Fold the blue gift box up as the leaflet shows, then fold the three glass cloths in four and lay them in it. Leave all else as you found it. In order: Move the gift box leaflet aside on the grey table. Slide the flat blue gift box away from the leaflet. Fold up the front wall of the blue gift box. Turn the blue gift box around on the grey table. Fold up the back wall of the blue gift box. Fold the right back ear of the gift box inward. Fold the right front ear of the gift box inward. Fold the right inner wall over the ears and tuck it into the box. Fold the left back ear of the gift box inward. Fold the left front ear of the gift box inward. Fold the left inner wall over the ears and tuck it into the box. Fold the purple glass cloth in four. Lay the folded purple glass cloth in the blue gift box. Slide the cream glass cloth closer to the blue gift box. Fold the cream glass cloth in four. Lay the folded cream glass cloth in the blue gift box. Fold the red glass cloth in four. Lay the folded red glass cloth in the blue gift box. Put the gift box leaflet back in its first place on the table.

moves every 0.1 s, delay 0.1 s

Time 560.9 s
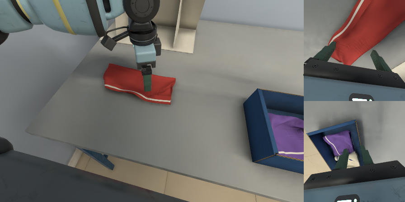C555 R584559300500600500525500597035e625522238 L491583332500600500485500599094e416528313 E514555

L483488503500506500486
L483489503500506500500
L483490502500506500486e485492496
L482490502500506500500e484493494
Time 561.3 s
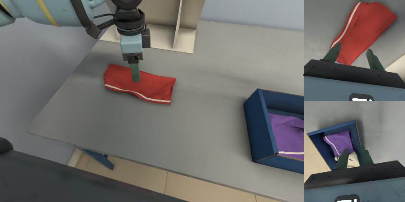C555 R584559300500600500525500597035e625522238 L484578333500600500494500600067e410526312 E514555

L482489503500506500486
L482489503500506500500
L483490503500506500494
L487492502500505500500
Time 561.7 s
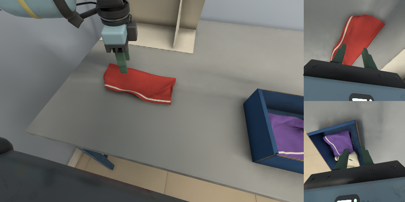C555 R584559300500600500525500597035e625522238 L476573334500600500503500600040e404524309 E514555

L491494501500503500500
L496497501
hold
hold
